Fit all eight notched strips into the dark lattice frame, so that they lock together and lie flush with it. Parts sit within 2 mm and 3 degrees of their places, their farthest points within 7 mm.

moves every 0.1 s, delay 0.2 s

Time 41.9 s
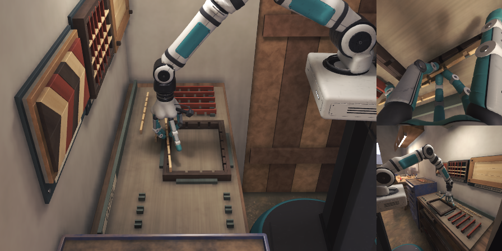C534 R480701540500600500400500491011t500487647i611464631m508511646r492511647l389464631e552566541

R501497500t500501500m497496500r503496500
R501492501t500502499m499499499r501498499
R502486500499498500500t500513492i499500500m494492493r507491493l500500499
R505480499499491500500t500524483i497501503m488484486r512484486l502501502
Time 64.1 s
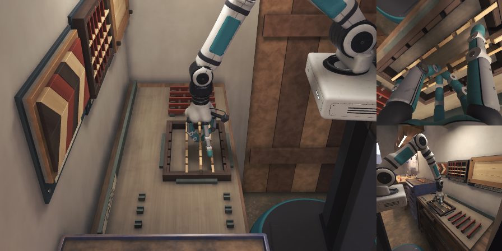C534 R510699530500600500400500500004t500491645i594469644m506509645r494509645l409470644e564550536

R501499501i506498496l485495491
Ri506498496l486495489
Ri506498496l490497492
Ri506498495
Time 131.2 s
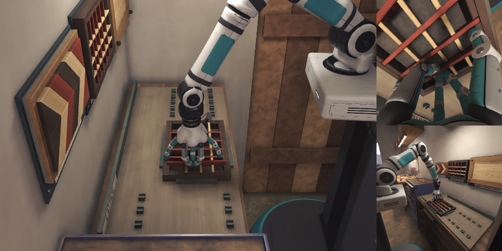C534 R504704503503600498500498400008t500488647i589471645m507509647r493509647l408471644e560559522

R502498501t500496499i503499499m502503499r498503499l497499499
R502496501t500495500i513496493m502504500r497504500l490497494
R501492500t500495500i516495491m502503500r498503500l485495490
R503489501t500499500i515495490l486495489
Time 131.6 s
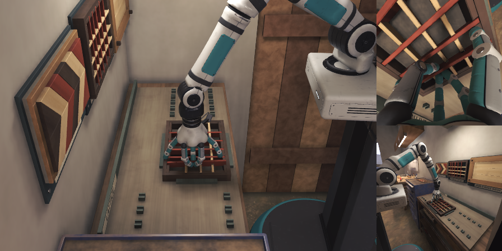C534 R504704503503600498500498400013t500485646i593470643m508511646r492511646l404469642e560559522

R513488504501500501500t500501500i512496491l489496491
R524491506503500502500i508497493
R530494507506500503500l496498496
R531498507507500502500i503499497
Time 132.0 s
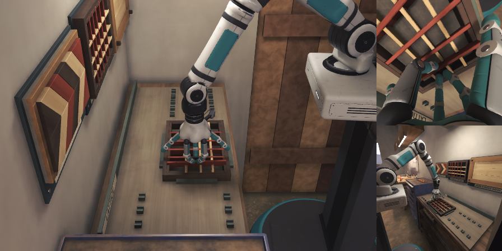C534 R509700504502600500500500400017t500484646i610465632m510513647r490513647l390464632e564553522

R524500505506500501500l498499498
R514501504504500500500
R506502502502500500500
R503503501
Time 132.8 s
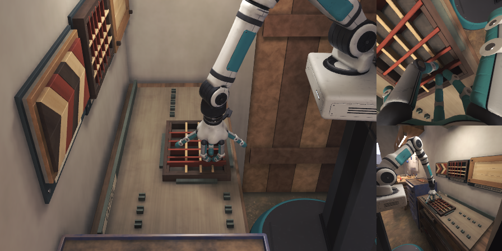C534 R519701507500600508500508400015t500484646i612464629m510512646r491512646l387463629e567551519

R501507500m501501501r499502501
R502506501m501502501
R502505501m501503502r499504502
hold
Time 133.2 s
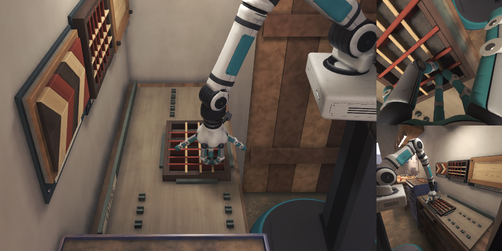C534 R519704506500600508500508400014t500484646i612464629m509511645r491511645l387463629e566553519

Rm501505503r499505503
Rr499506503
R501504502t500497501m503508504r497509504
R501501502t500494501m506512504r495513504
R502497502t500491500m509516503r491517503
R502492501t500492500m510517503r490518503
R501487500m509514502r491514502
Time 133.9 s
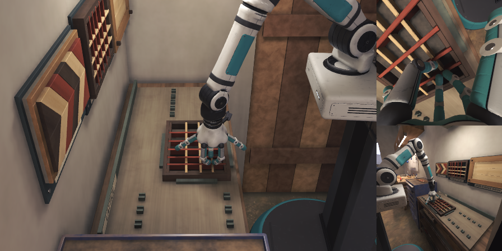C534 R519703507500600508500508400026t500479647i612464629m511517647r489517647l387463629e566552519

R501476501m502502500r498501500
R501465501m498495499r502494499
R499454501499500501500m497493498r503492498
R496448500497500502500
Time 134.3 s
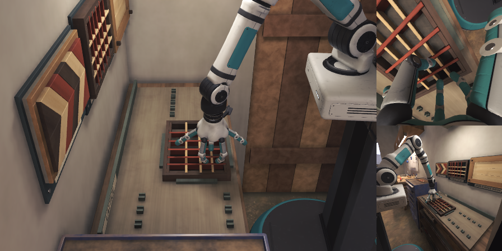C534 R519694506500600509500509400045t500474647i612464629m518527648r482527648l387463629e572546521

R493451498494500507500
R491460498493500514500m499499500r501499500
R490472498494501520500
R492482498495501523500
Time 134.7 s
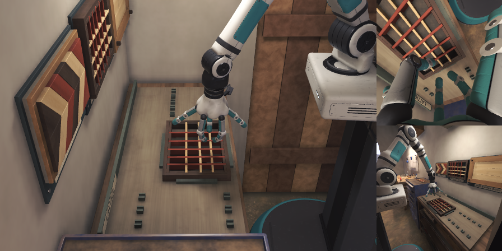C534 R516674505489599501499501400038t500474647i612464629m516522647r484522647l387463629e586534527

R495489498496500519500
R498493499497500514500
R499496500499500508500
hold
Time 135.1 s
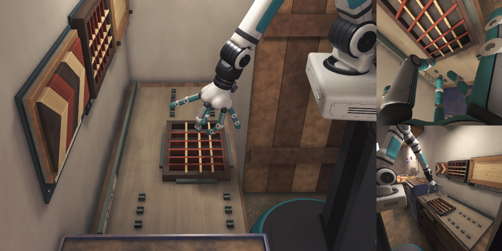C534 R512669504462592496499495400037t500474647i612464629m516522647r484521647l387463629e594530529

hold
hold
hold
hold
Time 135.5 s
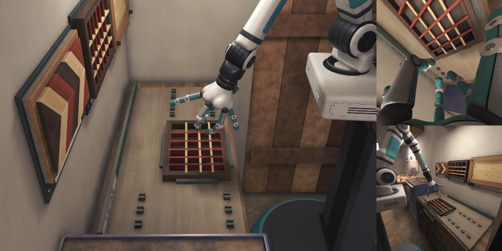C534 R512668504460591496499495400037t500474647i612464629m516522647r484521647l387463629e594529529

hold
hold
hold
hold
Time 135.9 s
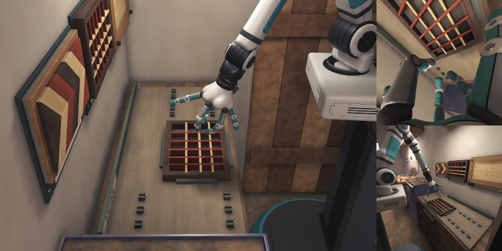C534 R512668504460591496499495400037t500474647i612464629m516522647r484521647l387463629e594529529

hold
hold
hold
hold
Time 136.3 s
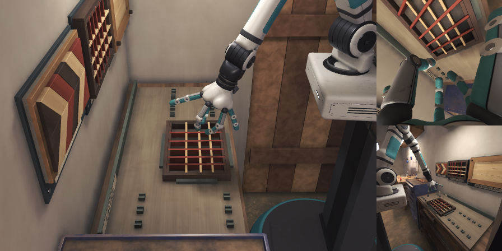C534 R512668504460591496499495400037t500474647i612464629m516522647r484521647l387463629e594529529

done
